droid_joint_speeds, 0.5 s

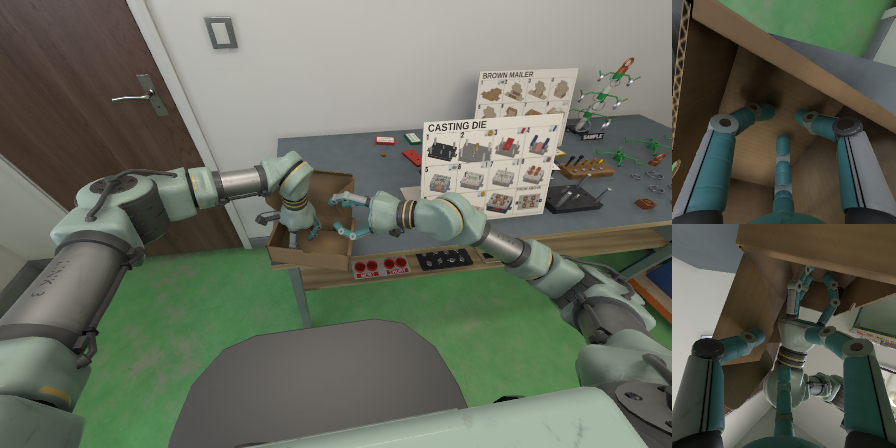R joints 39 49 -47 123 -131 43 95, 509 -81 151, 53 78 -34, -77 61 19, 52, tips 0 -33 147, 31 18 147, -30 17 146. L joints 83 13 -97 80 -128 96 82, 541 29 19, 5 2 -100, 74 67 5, 32, tips 0 22 147, 23 -7 147, -21 -14 147. Torso joints 329. Base. Head -8 48. Camera 100 -12 562, 66 -9 -74, -14 -99 0

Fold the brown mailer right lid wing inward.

[-0.11, 0.32, 0.18, -0.27, 1.50, 0.06, -1.50, 0.63, 0.000, -0.004, -0.001, 0.000, 0.000, 0.000, 0.000, 0.000, 0.000, 0.00, 0.00, 0.00, 0.00, 0.00, 0.00, 0.00, 0.74, 0.000, 0.000, 0.000, -0.007, -0.005, -0.002, 0.003, 0.005, -0.001, -0.002, 0.000, 0.000, 0.000, 0.00, 0.00]
